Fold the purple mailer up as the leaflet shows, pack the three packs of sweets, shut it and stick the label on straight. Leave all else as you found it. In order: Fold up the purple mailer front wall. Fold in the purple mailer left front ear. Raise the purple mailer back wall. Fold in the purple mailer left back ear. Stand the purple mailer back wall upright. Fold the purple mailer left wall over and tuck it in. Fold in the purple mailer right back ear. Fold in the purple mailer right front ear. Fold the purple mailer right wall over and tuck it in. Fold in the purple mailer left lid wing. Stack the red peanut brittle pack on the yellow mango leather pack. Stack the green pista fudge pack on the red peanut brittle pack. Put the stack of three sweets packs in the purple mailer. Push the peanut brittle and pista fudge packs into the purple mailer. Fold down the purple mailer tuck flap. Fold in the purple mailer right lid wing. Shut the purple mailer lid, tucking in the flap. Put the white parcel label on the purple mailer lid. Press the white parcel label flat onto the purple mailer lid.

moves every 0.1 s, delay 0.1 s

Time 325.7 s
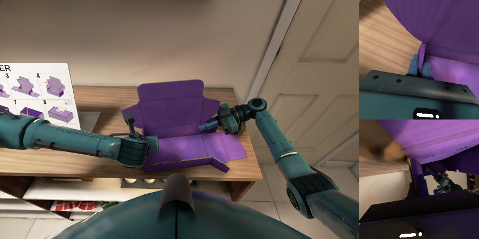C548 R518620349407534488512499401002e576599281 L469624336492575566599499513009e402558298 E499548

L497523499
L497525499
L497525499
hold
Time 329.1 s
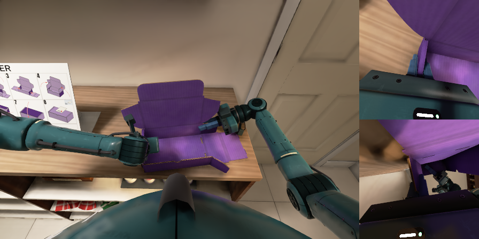C548 R518620349407534488512499401002e576599282 L469627335493578562599499513010e401559298 E499548

R499501502501501500509 L497501502
R500501501
R500501500500500500500 L497502501
R500501500500500500513 L497503500501500501500
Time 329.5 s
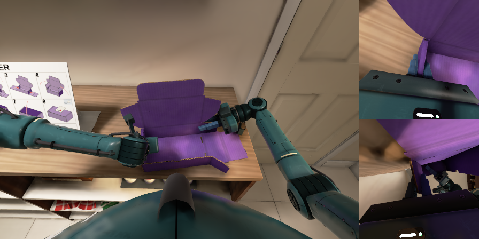C548 R518619349407534489512500401011e577599281 L469626335493577563599500512009e401558298 E499548

hold
hold
hold
R502500500
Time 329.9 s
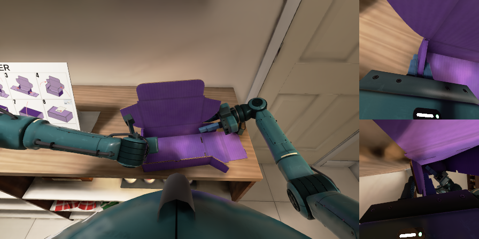C548 R518619349407534489512500401024e577599280 L468626335493577563599499512009e401558297 E499548

R515496502
R530490504
R541486506502499499500
R543486506505498499500
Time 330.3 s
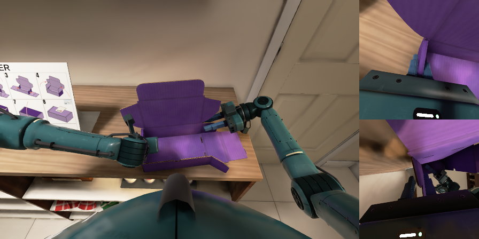C548 R527616350407534489512501401024e582596282 L468626335493577563599499512009e401558297 E499548

R534489507512494499500
R522495507520490499500
R510500508527487499500
R502504508532486498475
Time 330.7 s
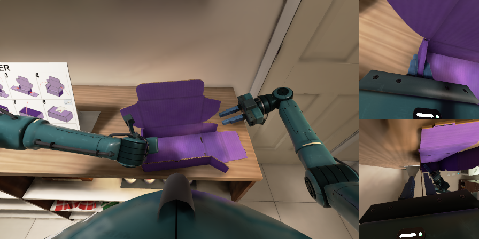C548 R539612353408537488520518404024e586592285 L468626335493577563599499512009e401558297 E499548

R498505508534485498500
R499504509535484498500
R499504509535485497500
R499504508535485497500
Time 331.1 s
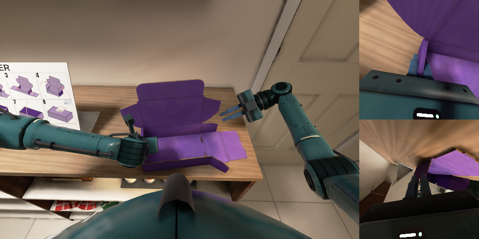C548 R540614357412546489540560431006e585589288 L468626335493577563599499512009e401558298 E499548

R500505507534485498500
R499505508534485498500
R497505508533485498500
R495506506531486498500
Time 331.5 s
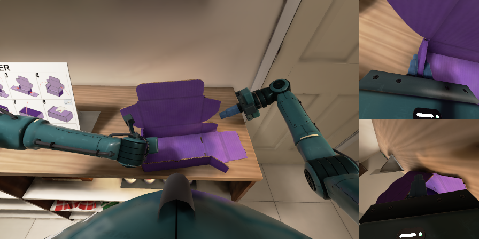C548 R540615360416553495553582480000e585589287 L468626335493577563599500512009e401558297 E499548

R487510500524489499500
R480512495517492499500
R479512494509496499500
R484510492504499500500
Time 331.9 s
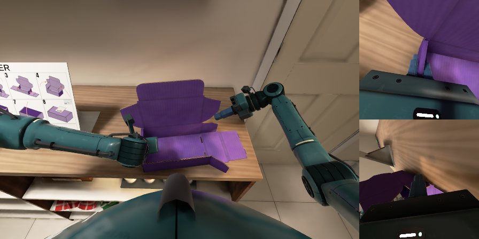C548 R534619360417556502555581521000e584592285 L468626335493577563599499512009e401558297 E499548

R498509487504500500500
R510508483506501498500
R510506479508501498500
R503503477509501498500e516511468
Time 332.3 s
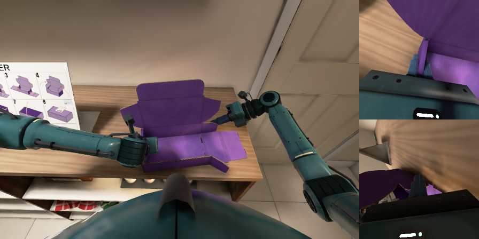C548 R533623355418557506556578527000e586597278 L468626335493577563599500512009e401558297 E499548

R495501478510502495500
R488501478510503493500
R482501479509504492500
R479502482509504491500
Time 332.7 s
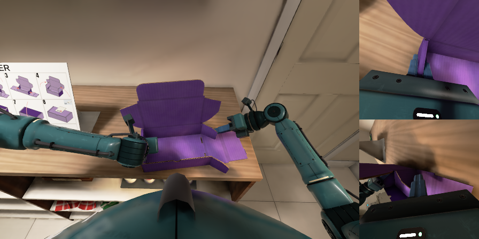C548 R531624345423561517563569537000e591602264 L468626335493577563599499512009e401558297 E499548

R478504485511505491500
R477505490513506492500
R476503498514506493500
R475500507514506493500
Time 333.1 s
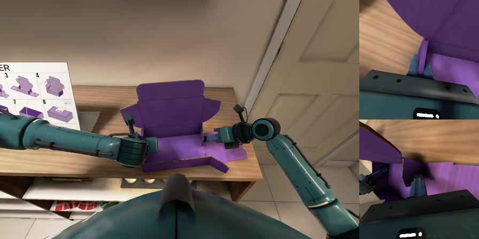C548 R522625339434567534574553541000e590606254 L468626335493577563599499512009e401558297 E499548

R475497513512505494500
R477495514509504496500
R486496509
R498499502500500500500
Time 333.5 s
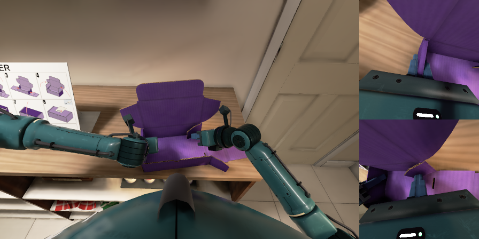C548 R512624343443565551582538543000e581609254 L468626335492577563599500513009e401558298 E499548

R516504491493496503500
R532506484486493507500
R539502492481492510500
R536497504481492511500
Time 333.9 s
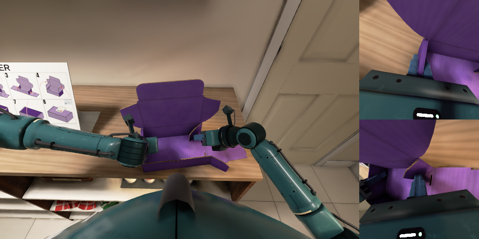C548 R517625340438566542578546543000e587607254 L468626335492577563599500512009e401558298 E499548

R522495506488494508500 L499504501
R508498502
R501500500
hold
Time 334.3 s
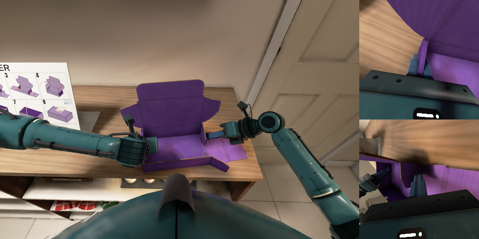C548 R527624341428565524568562539000e593603259 L468626335493577563599500512009e401558297 E499548

hold
hold
R500500499
R501500499
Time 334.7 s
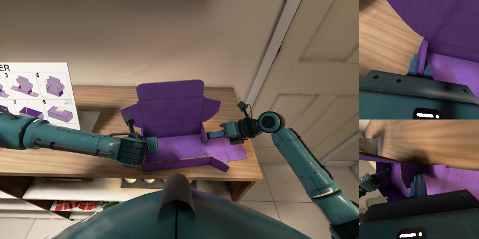C548 R527624341428565524568562539000e593603259 L468626335493577563599500512009e401558298 E499548

R501500499
hold
hold
hold
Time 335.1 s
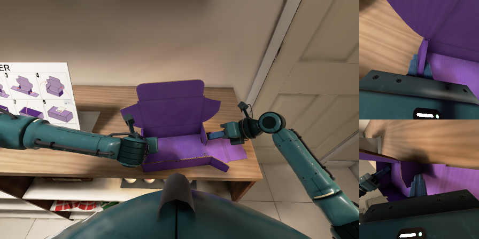C548 R527624341428565524568562539000e593603259 L468626335493577563599500512009e401558298 E499548

R506485495
R511469488499500500500e511494495
R513465476496500500500
R512469464493500500500
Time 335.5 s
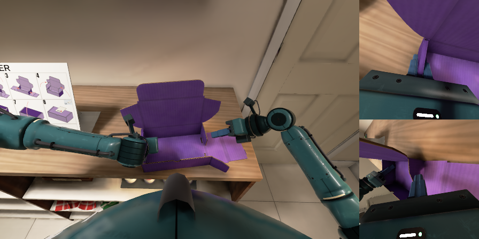C548 R530616337428565524568562539000e596602258 L468627335493577563599500512009e401558298 E499548

R508480452489500500500
R504489442485499500500
R501498440484499500500
R501505445485499499500e511495469
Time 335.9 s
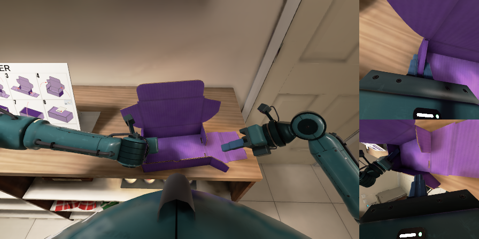C548 R534608315428568512569567527000e605598248 L468627335493577563599500512009e401558298 E499548

R501520460489499500500
R500533476493499500500
R500534489
R500526499
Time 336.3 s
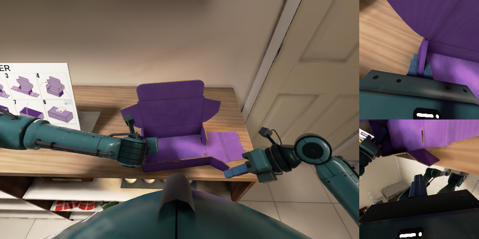C548 R534617300429570502569570518000e608597235 L468627335493577563599500512009e401558298 E499548

R502514516
R504505531
R506502534
R508503529
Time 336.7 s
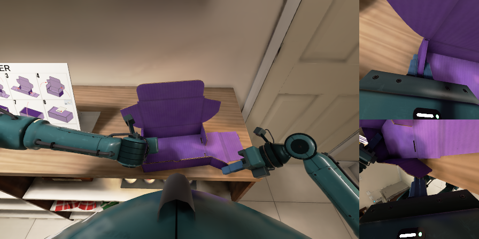C548 R535623308428570501569570518000e605599239 L468627335493577563599500512009e401558297 E499548

R506504526498500498500
R501505525495501496500
R493503523494501495500
R486501519494501495500
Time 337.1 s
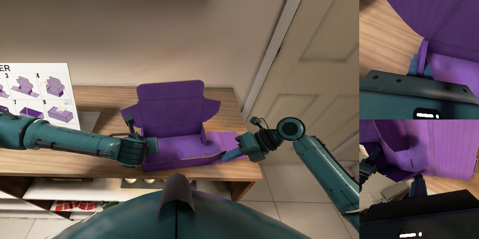C548 R536624319431572498571569514000e603599250 L468627335493577563599500512009e401558297 E499548

R481499516495500495500
R477499514495500495500
R475499512494500495500
R475500507494500495500
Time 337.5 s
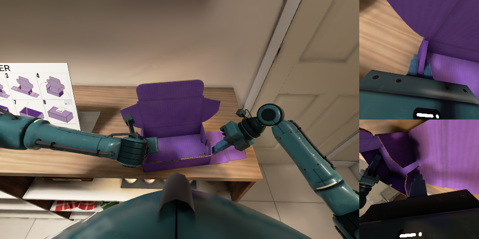C548 R526624327437577490577563508000e593600267 L468627335492577563599500513009e401558298 E499548

R477500497495500495500
R479500488495500496500
R482499481495500496500
R485497479495500497500
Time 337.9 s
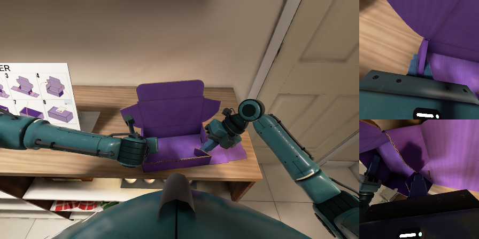C548 R517624322443581484581558503000e588600271 L468627335493577563599500512009e401558297 E499548

R491498486
R498500498500500500500
R511502515503500503500
R523503527506500505500
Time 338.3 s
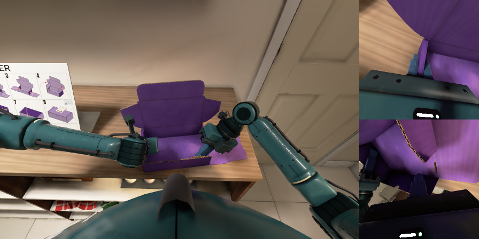C548 R515624320444581483582557502000e587601270 L468627335493577563599499512009e401558298 E499548

R532502518508501507500
R536500505509501506500e523499477
R536500505507500496500
R534500515504500485500
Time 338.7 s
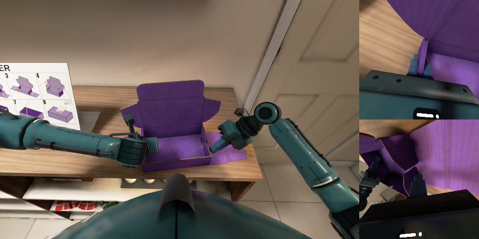C548 R530624326438578493577563509000e594600265 L468626335493577563599500512009e401558298 E499548

R539500523502500477500
R547501527502500473500
R550500528503500471500
R548501527503500472500
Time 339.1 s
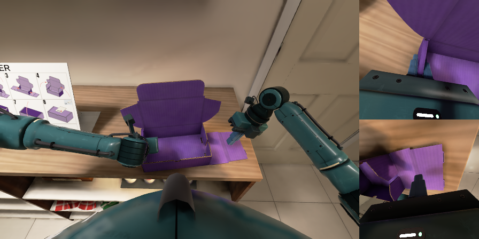C548 R551624338473596497596527511000e600590275 L468626335493577563599500512009e401558298 E499548

R539505522503500477500
R528510516502500483500
R515514508501500491500
R506517503
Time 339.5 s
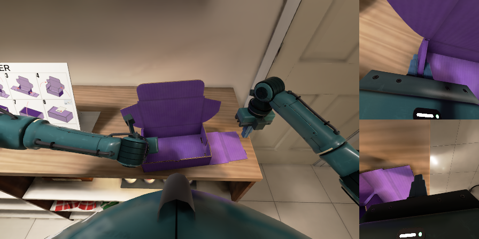C548 R563627345498600499599502511000e600586280 L468626335493577563599500512009e401558298 E499548

R501514501500500499500
R499509500
R499505500
hold
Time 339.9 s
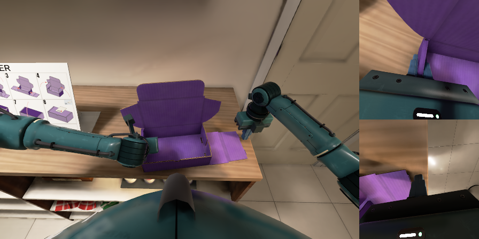C548 R564631345500600500599500512000e600586280 L468626335493577563599499512009e401558298 E499548

R499505500500500500500
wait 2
R492503502
R486501503
R487501503
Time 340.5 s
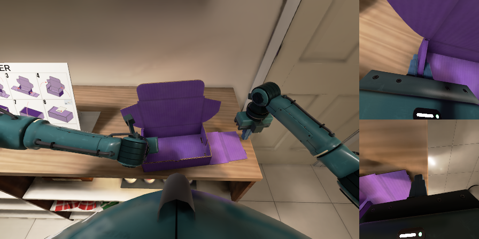C548 R563631345501600500599499511000e599586281 L468626335493577563599500512009e401558298 E499548

hold
hold
R497496500500501504500
R496491500499503507500
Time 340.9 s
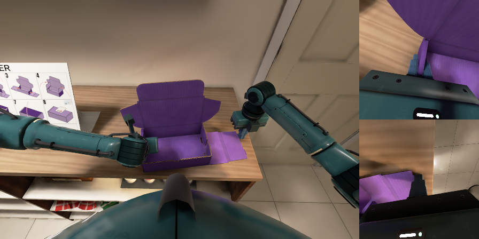C548 R561631346501600500599499511000e597587282 L468626335493577563599499512009e401558298 E499548

R494484500499502507500
R491479499500501506500
R485477499500500506500
R479478498499499507500e499494507
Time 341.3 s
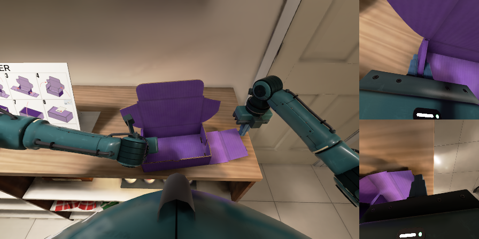C548 R559625346492600499599508508000e598586281 L468626335493577563599500512009e401558297 E499548

R474482498499500507500e499492508
R475486498500500507500e502492507
R496495499501500508500e514492496
R522503502502500509500e523494484
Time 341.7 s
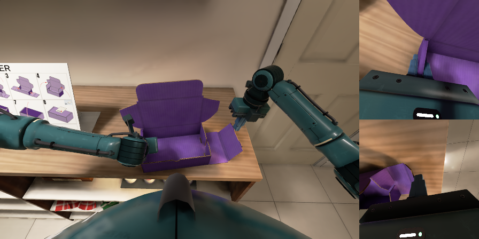C548 R551616345482598499598518509000e601582284 L468627335492578562599500513009e401558298 E499548

R531516503502500510500
R527527503500500510500
R515531501499500510500
R503527500500500510500
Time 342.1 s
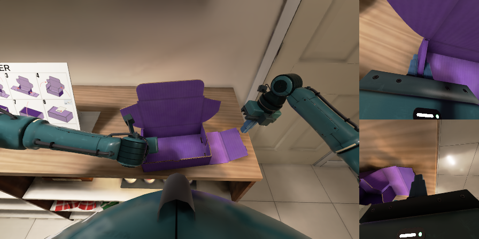C548 R561623346470595500595530509000e606582277 L468626335493577563599500512009e401558298 E499548

R492515499501499509500
R484502500503499509500
R482494499504499512500
R484490499504499515514
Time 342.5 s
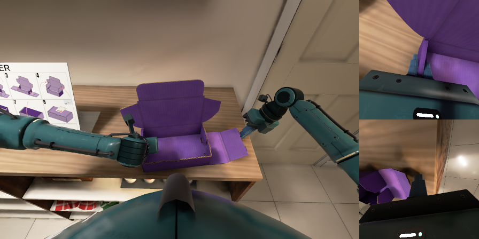C548 R559629346457590502590543511000e606586274 L468626335493577563599500512009e401558297 E499548

R488489500504499514500
R488486500505498513525
R486476497506498511500
R483468495505498510521
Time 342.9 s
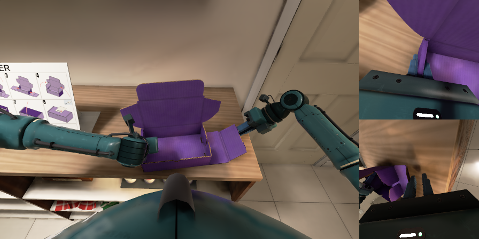C548 R553623345437577507577561517025e606588269 L468626335493577563599500512009e401558297 E499548

R477473497503498512500
R473485501502497515519
R474495501501497515500
R479500500501497512515
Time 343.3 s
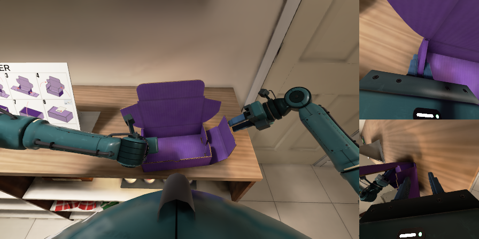C548 R544613345425566509566572522050e604590269 L468626335493577563599499512009e401558297 E499548

R481504499502498508500
R480507498502499505497
R478506498502500500500
R476503497503501494500
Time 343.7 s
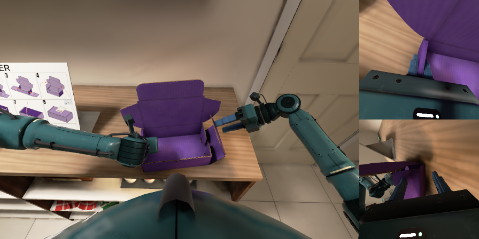C548 R535614344416554508554580526061e599595268 L468626335493578563599500512009e401558297 E499548

R476498498504503488500
R478496498505505484500
R480496498507506482500
R481499498508506481500
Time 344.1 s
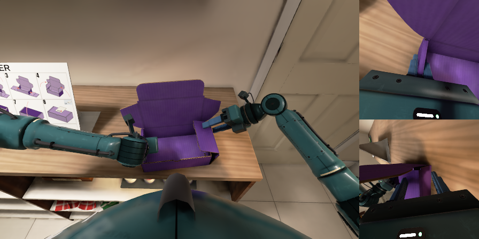C548 R525614343426566514567569527061e598595270 L468626335493578563599500512009e401558298 E499548

R482502499509507482500
R484505500511508482496
R490509500512508482500
R497513500513509483487
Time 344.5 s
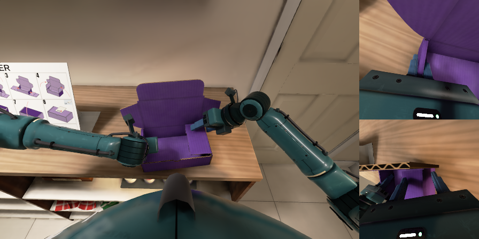C548 R517614342449580532586544527060e594595274 L468626335493578563599500512009e401558297 E499548

R501514500513509485500
R501515499511508487489
R504514500509508488500
R504512499507507490490
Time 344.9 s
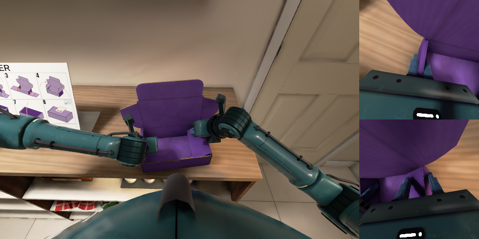C548 R518618343475581553597517520040e590598273 L468627335493578562599500513009e401558298 E499548

R508509499506507491500
R509507499505507493490
R508504500502504496470
R505502500500501498500
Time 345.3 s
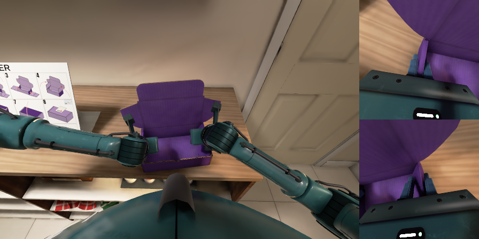C548 R520621342492576564599502510024e587600272 L468627335493578562599499512009e401558298 E499548

hold
hold
hold
hold
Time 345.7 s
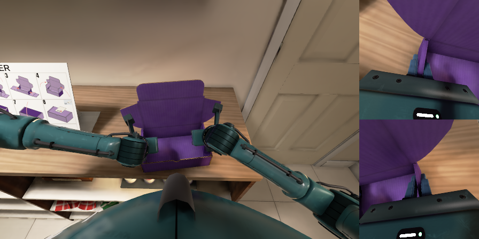C548 R522621342493576564599501510011e588600271 L468626335493578563599500511009e401558297 E499548

hold
hold
R499507500499501499507
R499511500
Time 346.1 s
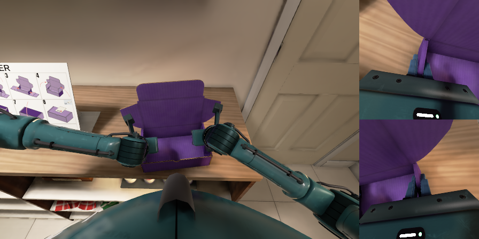C548 R522621342493576564599501510009e588600271 L468627335493578563599500511009e401558297 E499548

R500516500
R500519500
R501521500
R501520499
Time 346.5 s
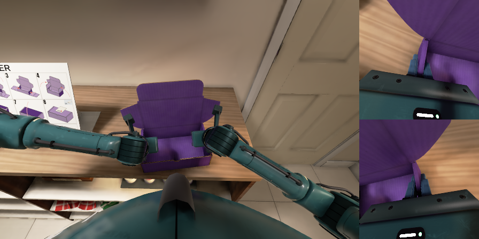C548 R522624343493576565599501510010e588601270 L468627335493579561599499512009e401558298 E499548

R502521499
R502523500
R502522500
hold
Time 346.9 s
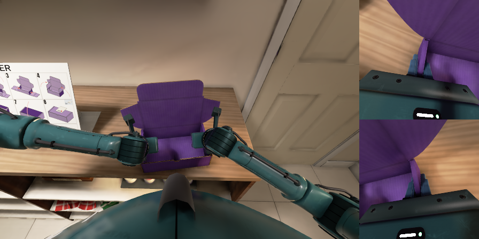C548 R522627343493577563600501510010e588601270 L468627335493579561599500512009e401558298 E499548

R502519501
hold
R502519501
hold
L499501503504500501507
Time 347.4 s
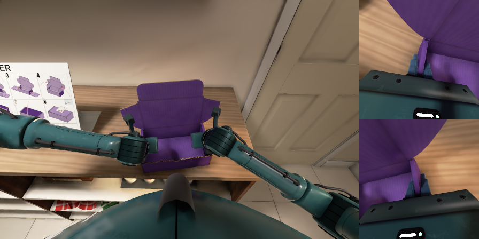C548 R522627343493578563600501510010e588601271 L468627335493579561599500512009e401558298 E499548

L499504503
L499507503
L499510502
L499514502
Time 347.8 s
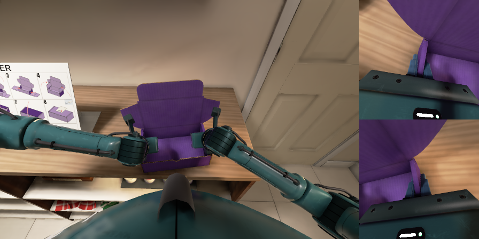C548 R522627343493578562600501510009e588601271 L468627335493578562599499512009e401558298 E499548

L499517502
L499519502
L499520502
hold
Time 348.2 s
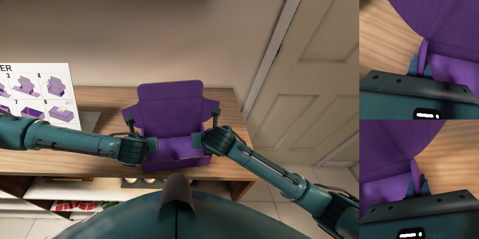C548 R522627343493578562600501510009e588601271 L468627336493578562599499512009e401559298 E499548

hold
hold
hold
R502511501502501499490 L499510502503500501490
